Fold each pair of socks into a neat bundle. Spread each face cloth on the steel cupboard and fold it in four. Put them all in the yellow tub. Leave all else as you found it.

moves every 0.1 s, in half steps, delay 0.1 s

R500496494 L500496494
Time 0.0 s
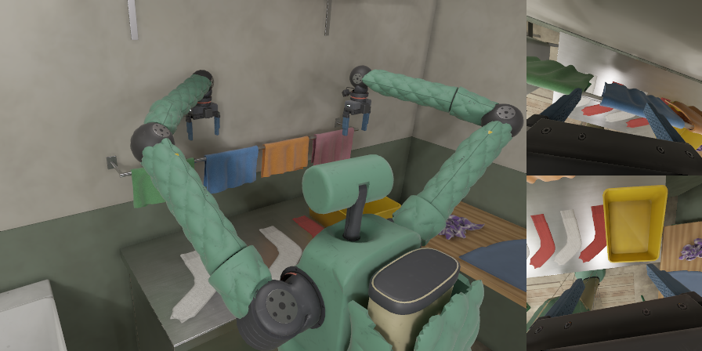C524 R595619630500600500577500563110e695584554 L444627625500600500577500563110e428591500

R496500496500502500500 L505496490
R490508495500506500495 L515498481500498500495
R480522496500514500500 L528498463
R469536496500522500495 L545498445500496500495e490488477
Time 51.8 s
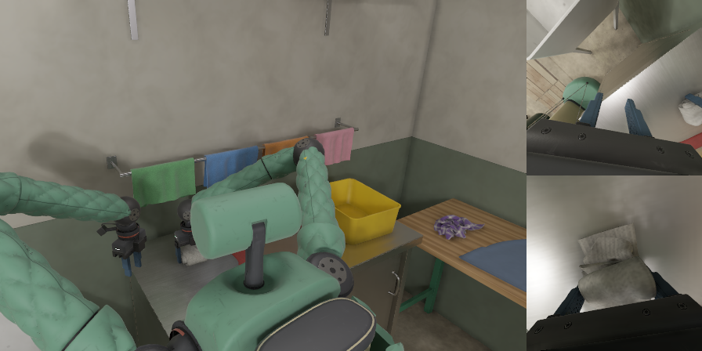C524 R434740579500600500584500555081e546623578 L401702509500600500532500595040e347587407

hold
R500500497
R500500497500500500490
hold
R499502496
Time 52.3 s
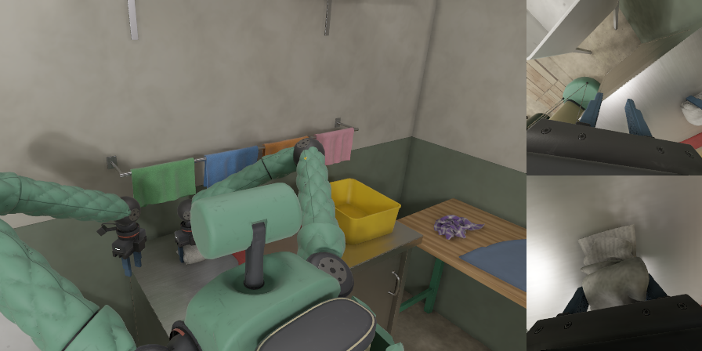C524 R434740579500600500584500555070e546623578 L401702509500600500532500595040e347587407

hold
R499500496500500500490
hold
hold
R500502497
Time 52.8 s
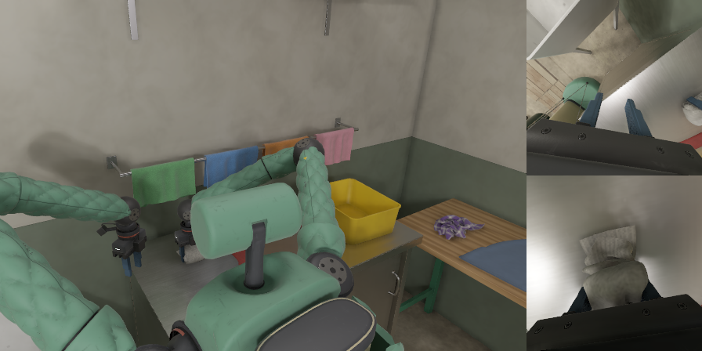C524 R434740579500600500584500555060e546623578 L401702509500600500532500595040e347587407

R500502497500500500490
R500500497
hold
hold
R500502497500500500490
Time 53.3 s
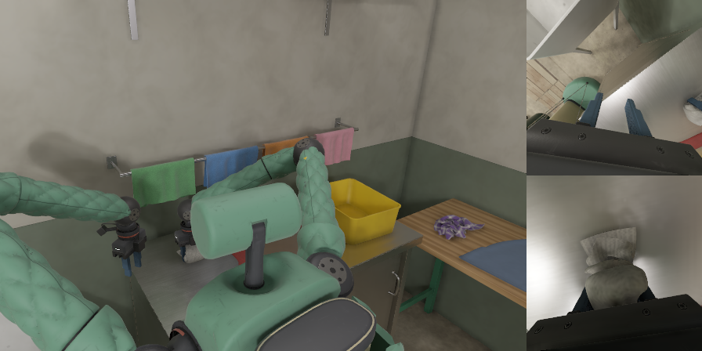C524 R434740579500600500584500555050e546623578 L401702509500600500532500595040e347587407

hold
R500500497
hold
R500500497500500500490
hold
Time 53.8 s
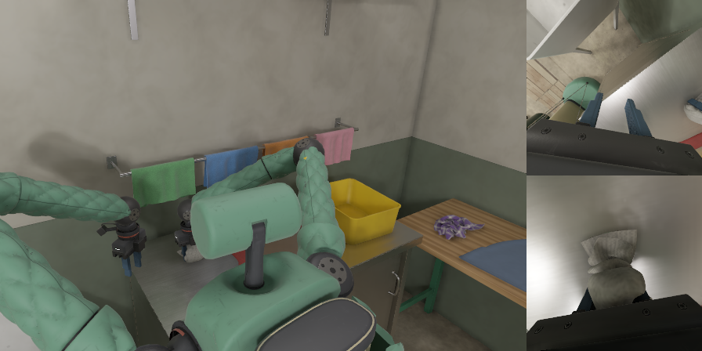C524 R434740579500600500584500555032e546623578 L401702509500600500532500595040e347587407

R499502496500500500497
R499500496
R502500496500500500490
hold
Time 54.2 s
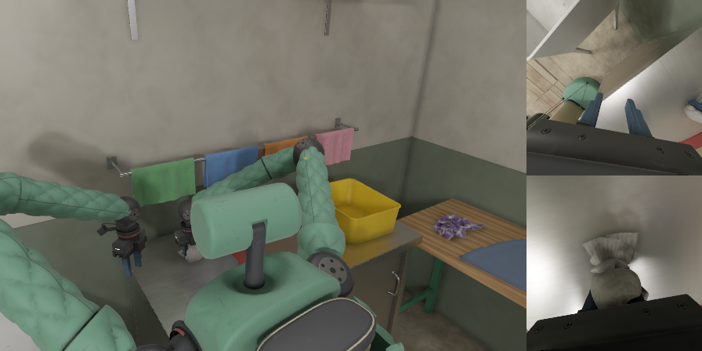C524 R434740579500600500584500555024e546623578 L401702509500600500532500595040e347587407

R500500497
hold
R499502496500500500490
R499500496500500500490
R499500496500500500490
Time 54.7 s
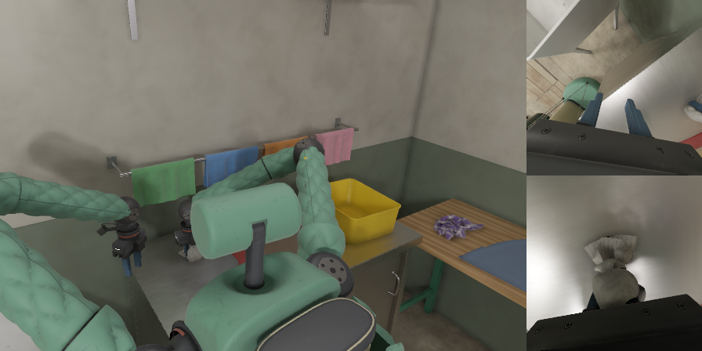C524 R434740579500600500584500555021e546623578 L401702509500600500532500595040e347587407

R500502497
R500502497500500500490
R500500497
hold
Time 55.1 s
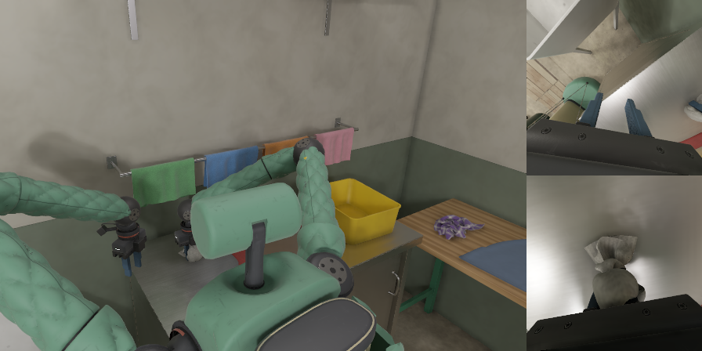C524 R434740579500600500584500555020e546623578 L401702509500600500532500595040e347587407

hold
hold
R500502497
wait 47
R500498497
R500490497
R502478496
R502454496
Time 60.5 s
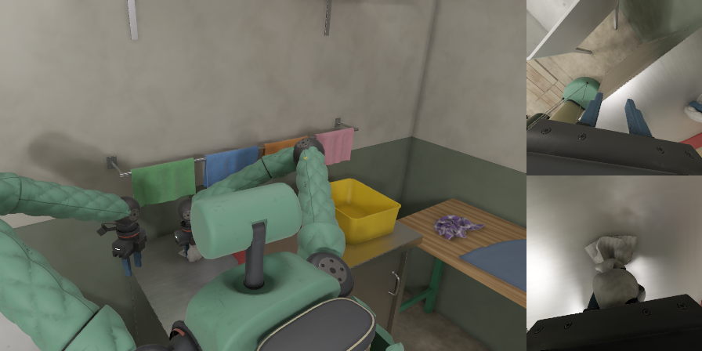C524 R434739579500600500584500555019e546623578 L401702509500600500532500595040e347587407

R504434496501500501500
R509422498
R511422498e519494496
R514420501
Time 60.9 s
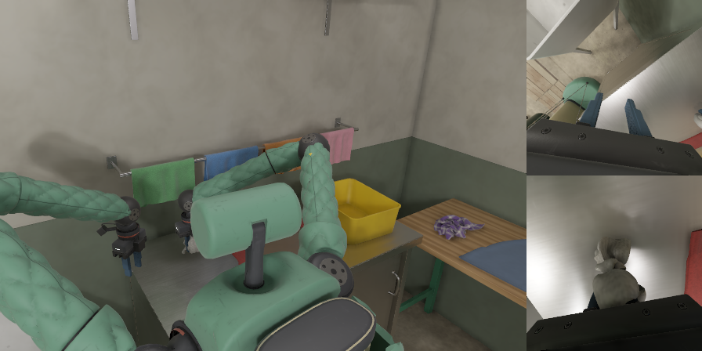C524 R435727579500600501584500555019e551617576 L401702509500600500532500595040e347587407

R517424503
R521426505
R525424507
R527428508e524502497
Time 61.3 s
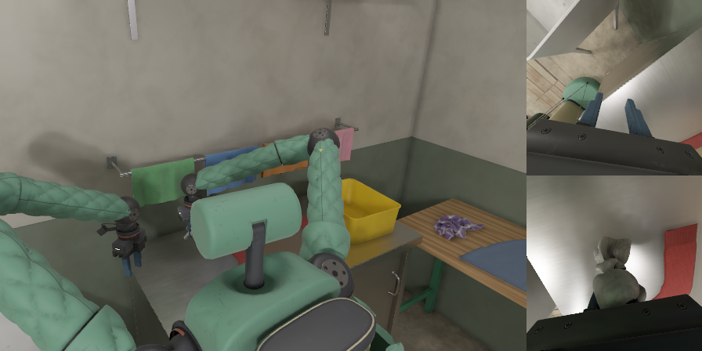C524 R439711581500600501584500555019e559612573 L401702509501600500532500595040e347587407

R527434508
R521454505
R514470503
R508486500
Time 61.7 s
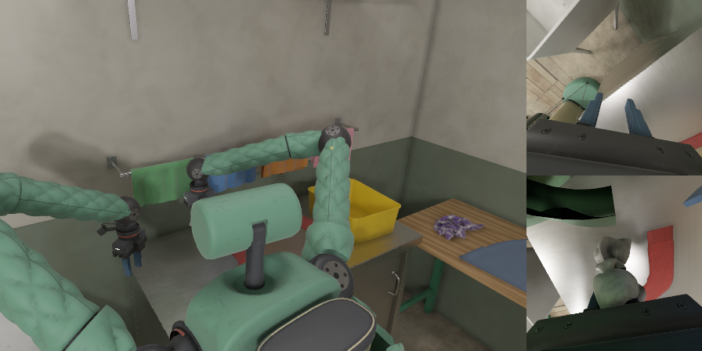C524 R444698583499600500584500555019e567609570 L401702509500600500532500595040e347587407

hold
R499498496
hold
hold
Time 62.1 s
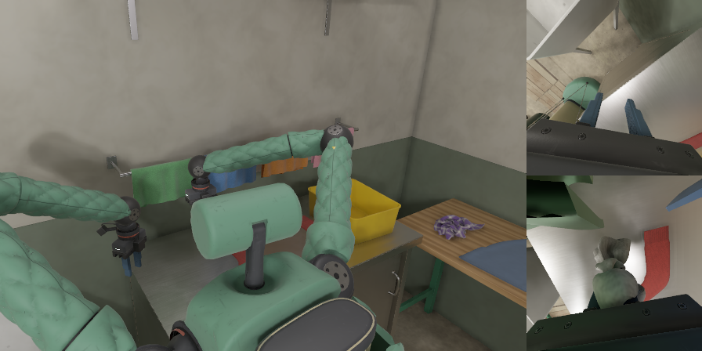C524 R445696583500600500584500555019e568608570 L401702509500600500532500595040e347587407

hold
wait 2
B499498500
B499496500
B498495500
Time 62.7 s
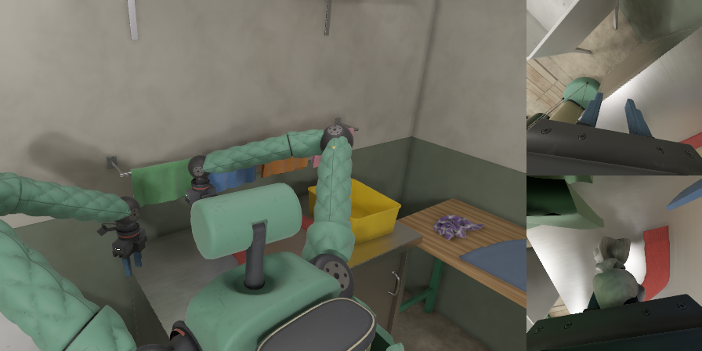C524 R446696584500600501584500555019e569608570 L402702509501600500532500595040e348587408

B498494500
B498493500
B497492500
B496491500
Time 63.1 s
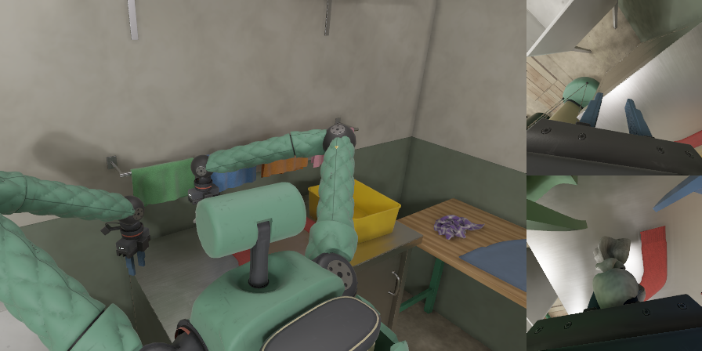C524 R449696585500600500584500555019e572608571 L404702510501600500532500595040e351587409

B496491500
B496490500
B497490500
B497490500
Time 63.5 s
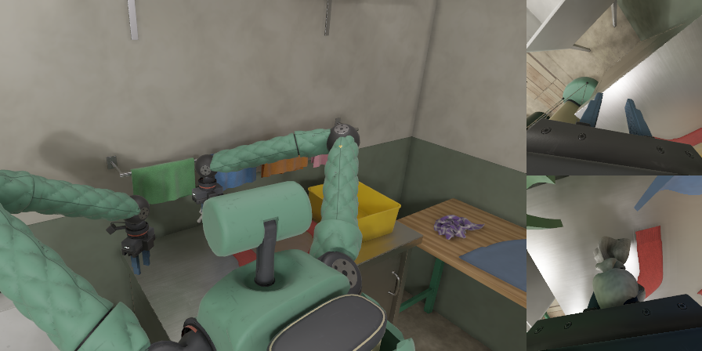C524 R453696586500600501584500555019e577608573 L409702512501600500532500595040e356587410

B496490500
B496491500
B497492500
B498492500
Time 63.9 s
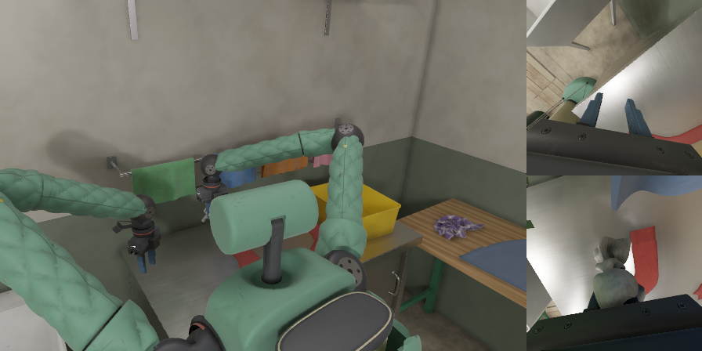C524 R456696587500600500584500555019e581608573 L412702513500600500532500595040e359586411

B498493500
B498495500
B499496500
hold
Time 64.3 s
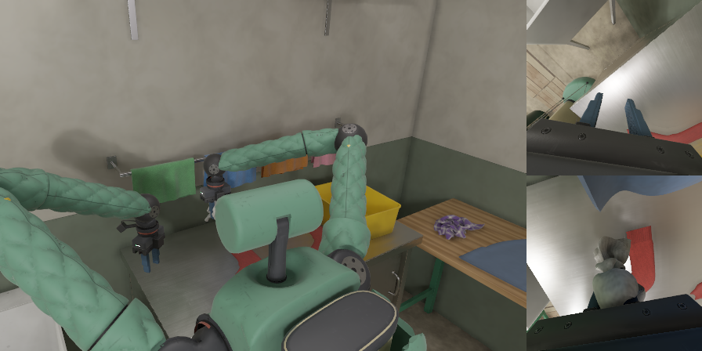C524 R459696589500600500584500555019e584609575 L415702514500600500532500595040e362586413

B500499500
B499499500
B499498500
B499497500
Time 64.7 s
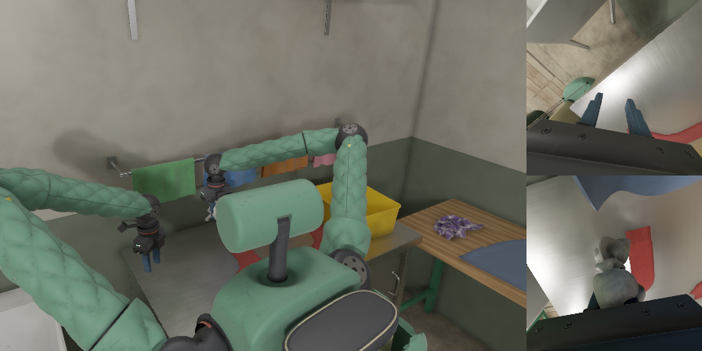C524 R459696589500600500584500555019e585608575 L415702514501600500532500595040e363586413

B499495500
B498494500
B497493500
B497492500
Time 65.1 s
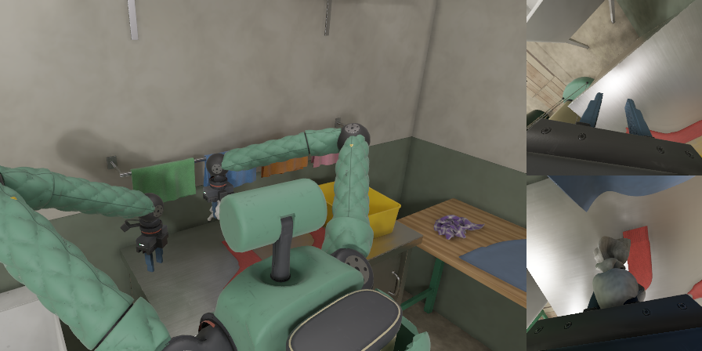C524 R462696590500600500584500555019e587609575 L418702515500600500532500595040e365586414

B497491500
B497490500
B497490500
B497490500
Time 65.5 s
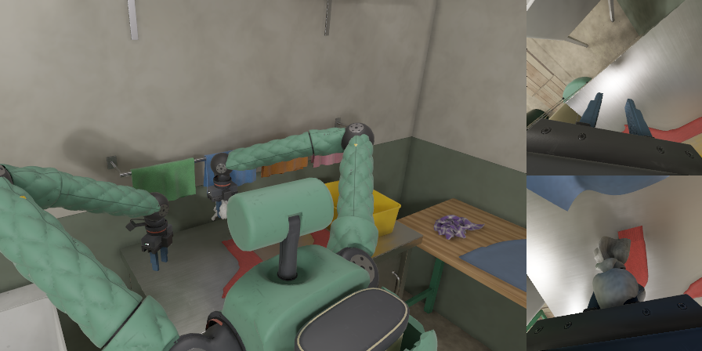C524 R466696591500600501584500555019e591609577 L421702516500600500532500595040e368586415

B497490500
B497491500
B497491500
B497492500
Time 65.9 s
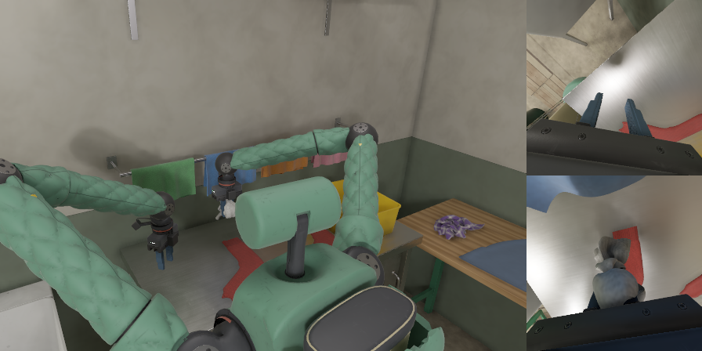C524 R470696593500600500584500555019e595609578 L425702518500600500532500595040e372586417

B497493500
B498494500
B499496500
B499497500
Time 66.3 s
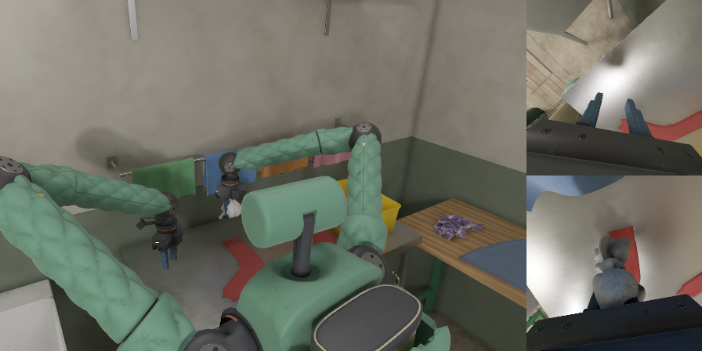C524 R473696594500600500584500555019e598609580 L429702519500600500532500595040e376586418

hold
hold
B499499500
B499497500
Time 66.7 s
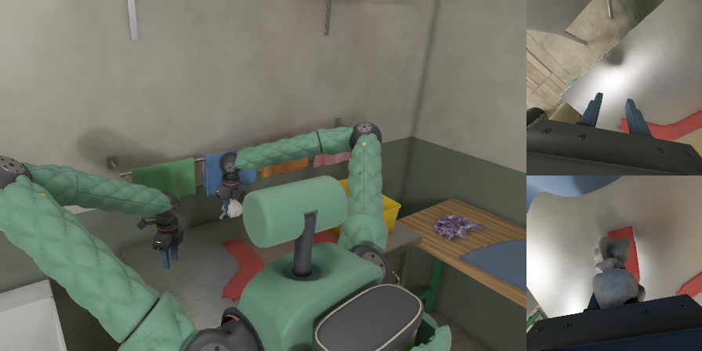C524 R473696594500600500584500555019e599609580 L429702519501600500532500595040e376586418

B499495500
B498494500
B497493500
B497492500
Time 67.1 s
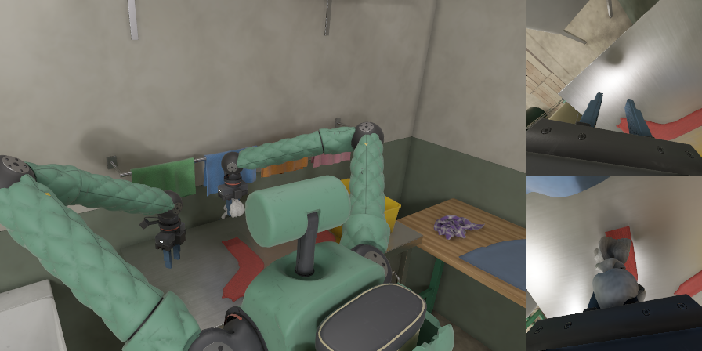C524 R475696595500600500584500555019e601609581 L431702520500600500532500595040e378586419

B497491500
B497491500
B497491500
B497490500
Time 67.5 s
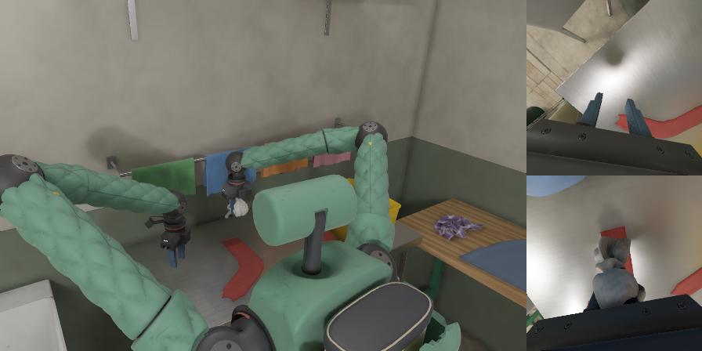C524 R479696596500600500584500555019e604609582 L435702522500600500532500595040e382586420

B496490500
B496490500
B497491500
B497492500
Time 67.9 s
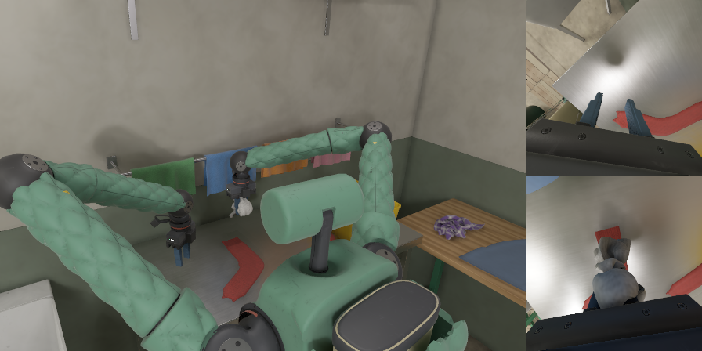C524 R483696598500600500584500555019e608609583 L439702523500600500532500595040e386586422

B497492500
B498493500
B499495500
B499497500
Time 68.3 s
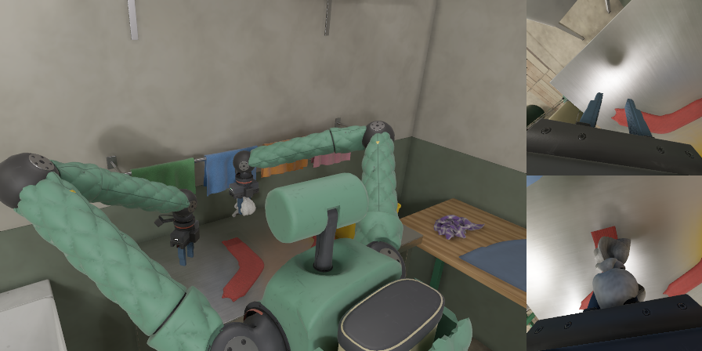C524 R486696599500600501584500555019e612609585 L442702524500600500532500595040e390586423

B499498500
hold
B500499500
B499498500
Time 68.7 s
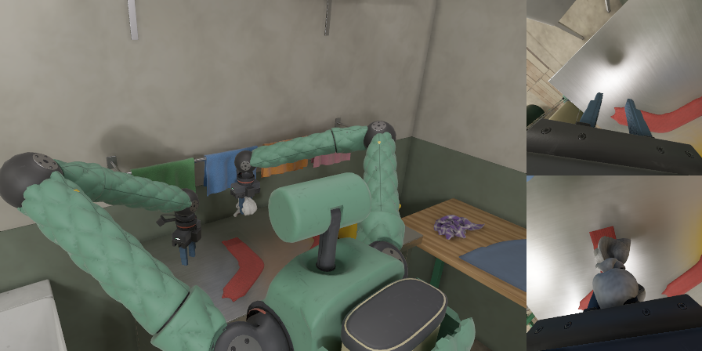C524 R487696599500600501584500555019e613609585 L443702525500600500532500595040e390586423

B499496500
B498495500
B498494500
B497493500
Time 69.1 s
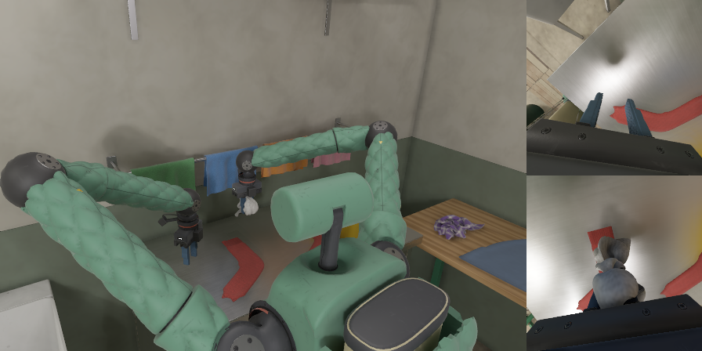C524 R489696600500600500584500555019e614609586 L445702525500600500532500595040e392586424

B497492500
B497491501
B497490500
B497490500
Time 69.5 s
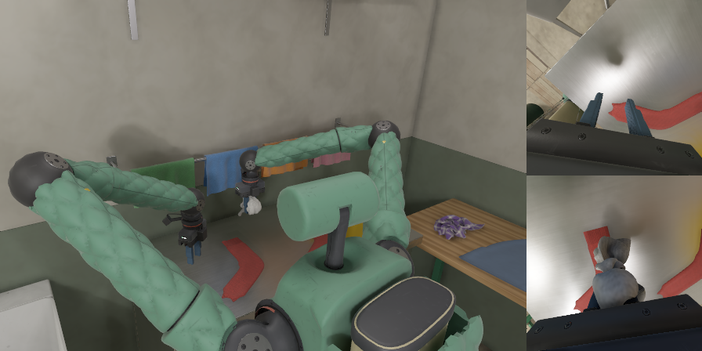C524 R492696601500600500583500555019e617609587 L448702526500600500532500595040e395586425

B496490500
B496490500
B497490500
B497491500
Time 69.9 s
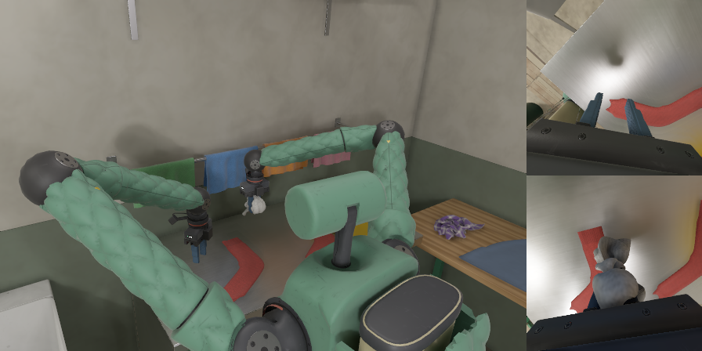C524 R496696603500600500584500555019e622609588 L452702528500600500532500595040e399586427

B497492500
B498493500
B498494500
B498496500
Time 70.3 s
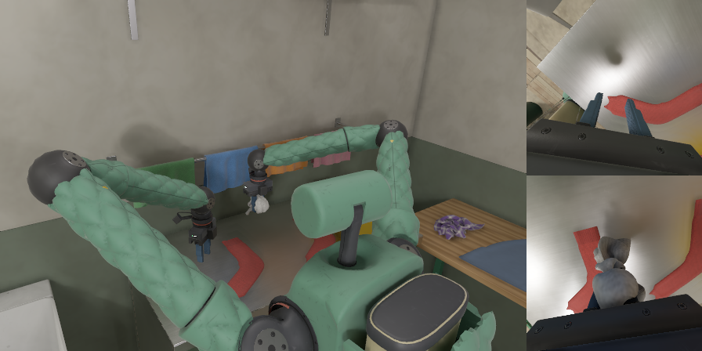C524 R500696604500600500584500555019e625609590 L455702529500600500532500595040e403586428

B499497500
hold
hold
B499499500
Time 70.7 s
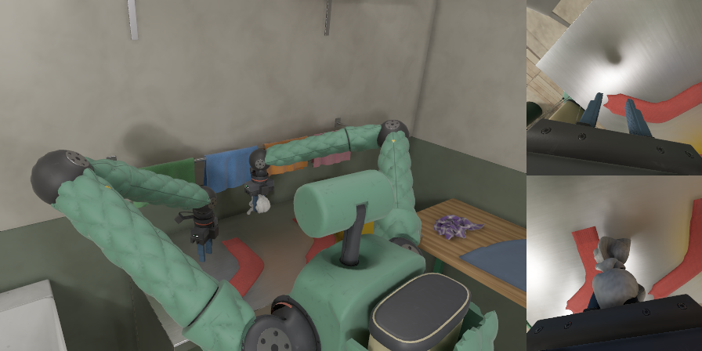C524 R500696604500600500584500555019e626609590 L456702530500600500532500595040e404586428

B499497500
B499495500
B498494500
B497493500
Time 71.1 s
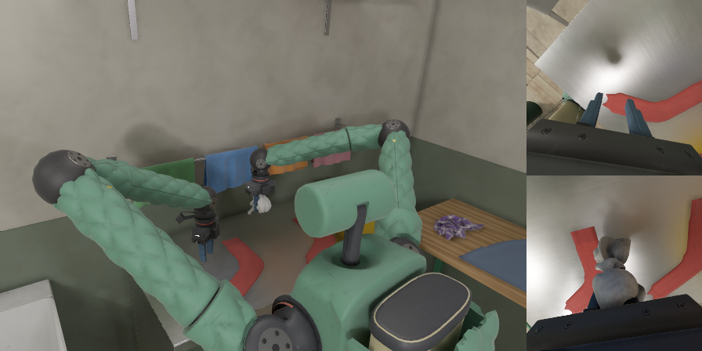C524 R502696605500600501584500555019e627609591 L458702530501600500532500595040e405586429

B497492500
B497492500
B497491500
B497490500
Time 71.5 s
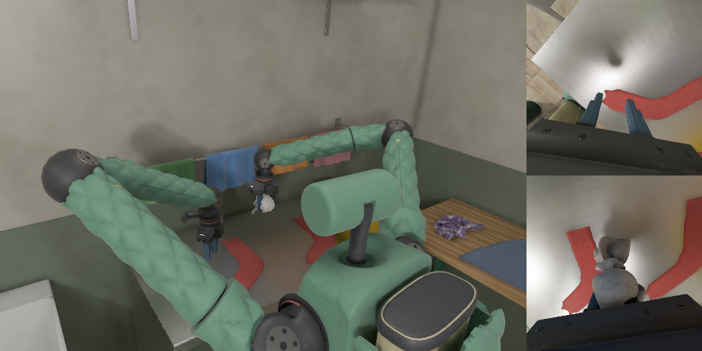C524 R506696606500600501584500555019e632609592 L462702532500600500532500595040e409586431

B497490500
B496490500
B496490500
B497491500
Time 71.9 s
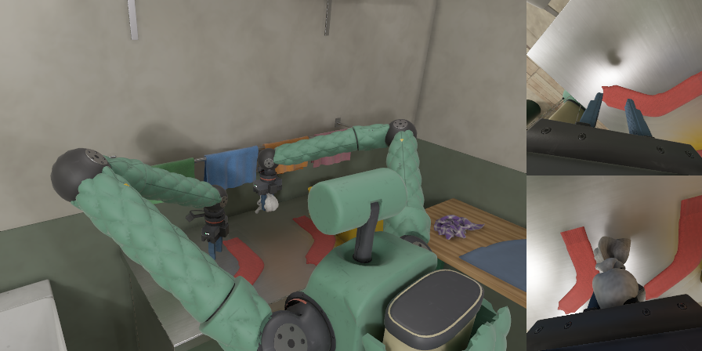C524 R510696608500600500584500555019e636609594 L466702533500600500532500595040e413586432

B497492500
B497492500
B498493500
B498495500
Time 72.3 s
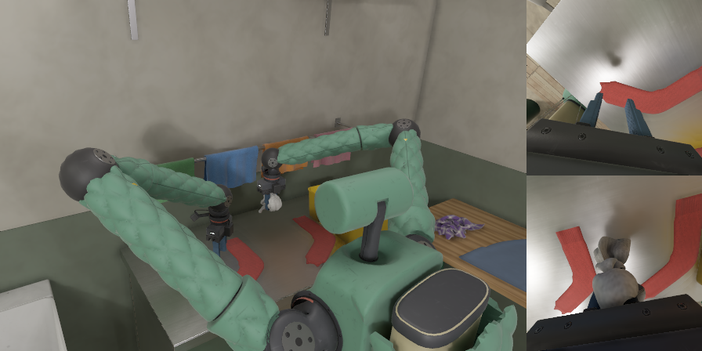C524 R513696609500600500583500555019e638609595 L469702534500600500532500595040e416586433

B498496500
hold
hold
B500499500
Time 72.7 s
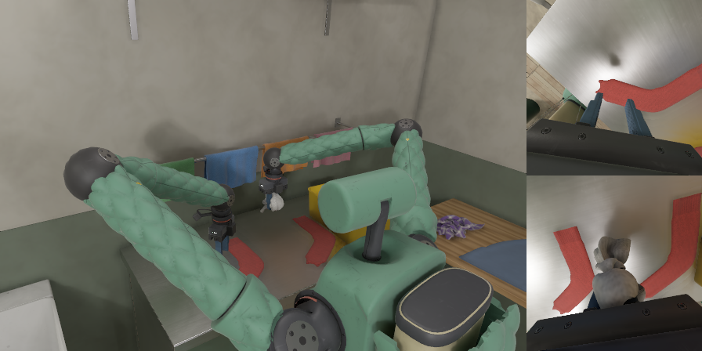C524 R514696609500600500584500555019e640609595 L470702535500600500532500595040e418586433

B500498500
B499496500
B498495500
B498494500
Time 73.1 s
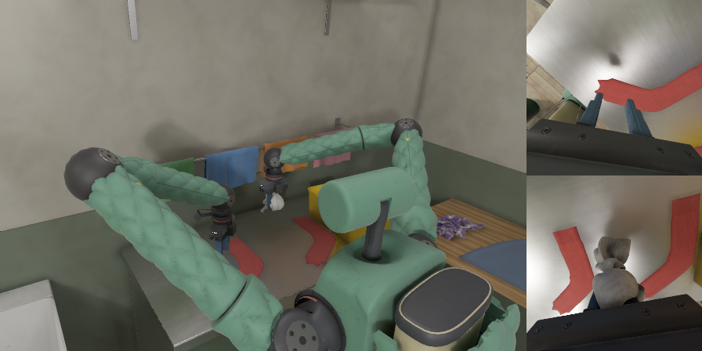C524 R515696610500600500584500555019e641609596 L471702535501600500532500595040e419586434

B498493500
B497492500
B496491500
B497490500
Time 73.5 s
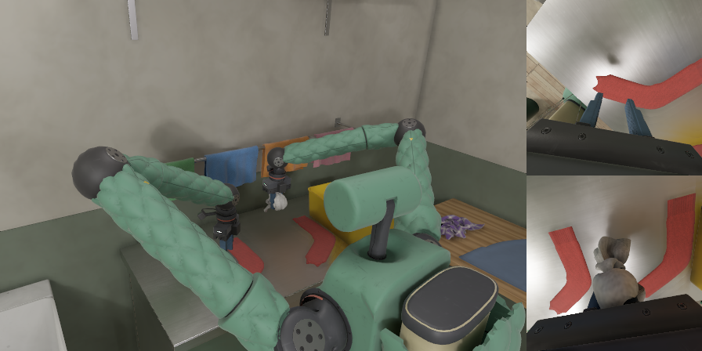C524 R519696611500600500584500555019e645609597 L475702537501600500532500595040e422586436

B497490500
B496490500
B496490500
B497491500
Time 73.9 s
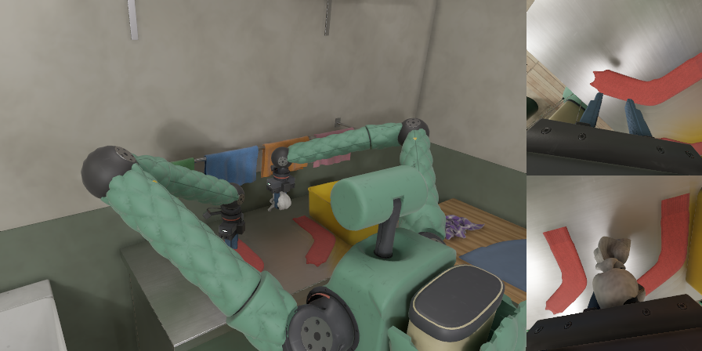C524 R523696613500600500584500555019e648609598 L479702538500600500532500595040e426586437

B497491500
B497492500
B498493500
B498494500
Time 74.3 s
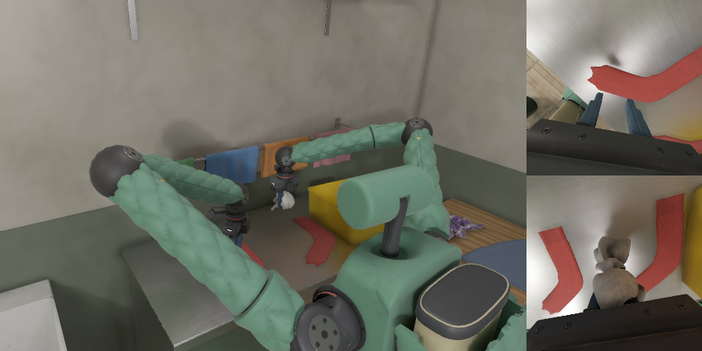C524 R527696614500600500584500555019e652609600 L482702540500600500532500595040e430586438

B498495500
hold
B500498500
hold
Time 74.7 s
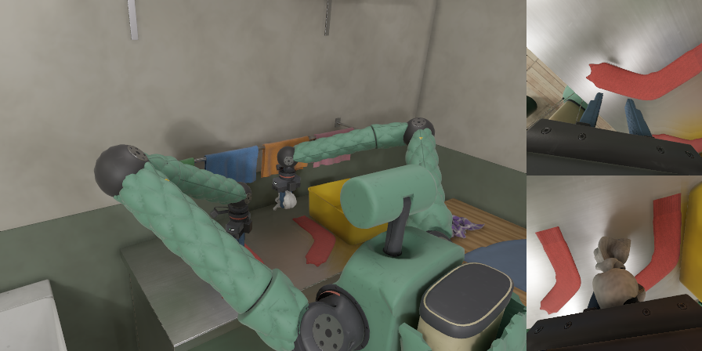C524 R528696615500600500584500555019e653609601 L484702540500600500532500595040e431586439

B499499500
B499498500
B499496500
B498494500
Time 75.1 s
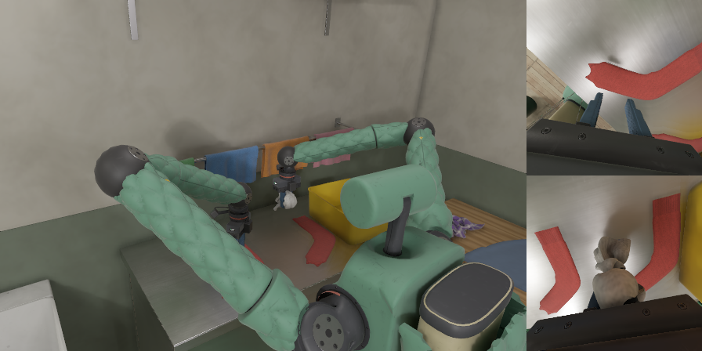C524 R529696615500600501583500555019e654609601 L484702540501600500532500595040e432586439

B497493500
B497492500
B497491500
B497491500
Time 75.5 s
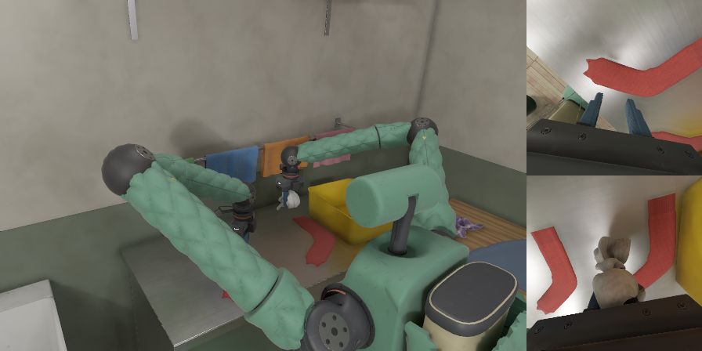C524 R533696616500600500584500555019e658609602 L488702542500600500532500595040e436586441

B497491500
B496490500
B496490500
B497490500
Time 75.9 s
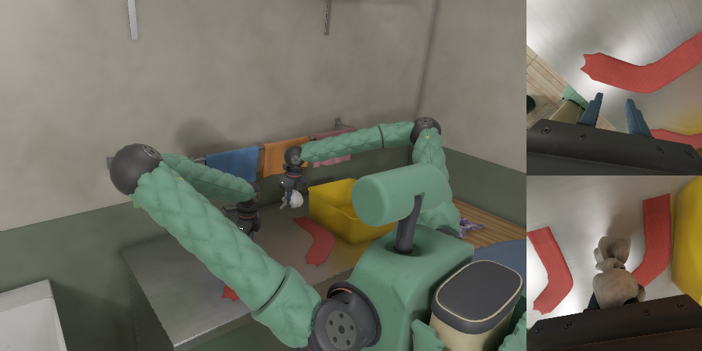C524 R536696618500600500583500555019e662609604 L492702543500600500532500595040e440586442

B497491500
B497492500
B497492500
B498494500
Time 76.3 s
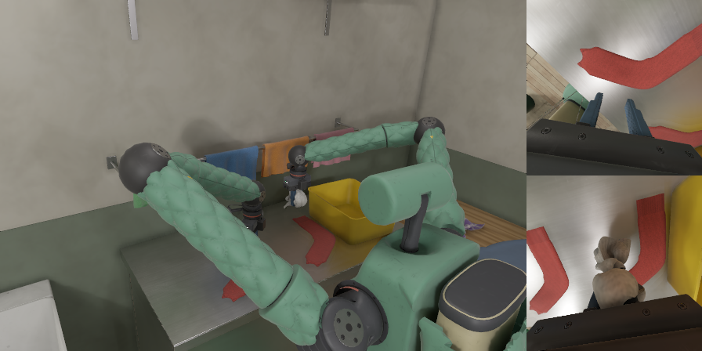C524 R540696619500600500584500555019e665609605 L496702544500600500532500595040e443586443

B499495500
B499497500
B499498500
hold
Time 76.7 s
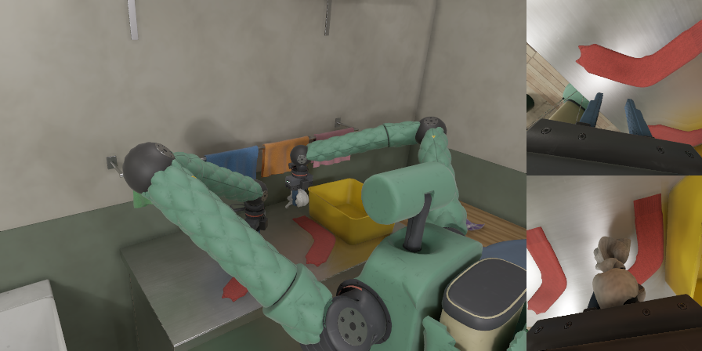C524 R542696620500600500584500555019e667609606 L497702545500600500532500595040e445586444

B500499500
B499497500
B498496500
B498495501
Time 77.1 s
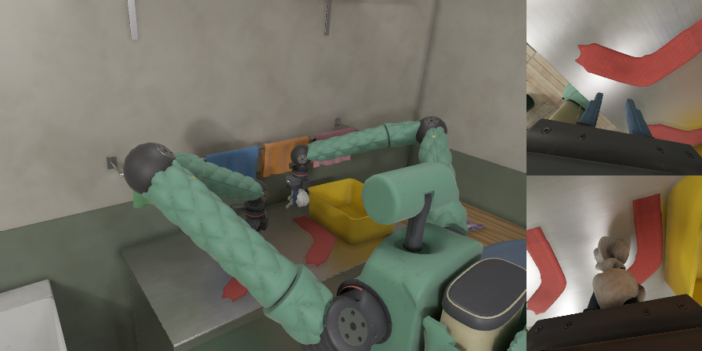C524 R542696620500600501584500555019e668609606 L498702545501600500532500595040e446586444

B498493500
B498492500
B497491500
B497491500
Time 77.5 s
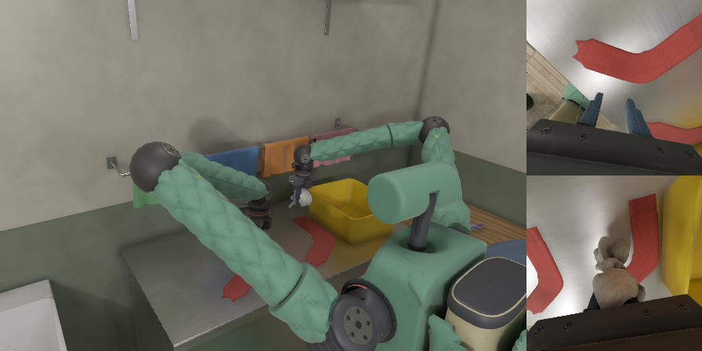C524 R545696621500600500583500555019e671609607 L501702547500600500532500595040e448586445

B497491500
B496490500
B496490500
B497490500
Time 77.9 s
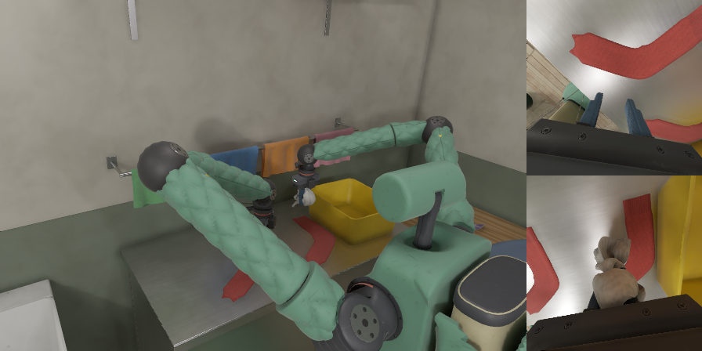C524 R550696623500600500583500555019e675609609 L506702548500600500532500595040e453586447

B497491500
B497491500
B497492500
B498494500
